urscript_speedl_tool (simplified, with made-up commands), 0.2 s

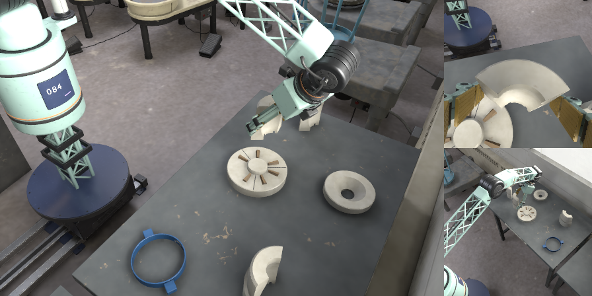R 139 690 811, -30 84 45, 84 1 54, 118. Camera 808, 0 70 71, 100 0 0

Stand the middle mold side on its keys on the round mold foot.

speedl(in_tool([-0.036, -0.030, -0.018, -0.61, 0.01, 0.92]), a=5)
rq_move(98)
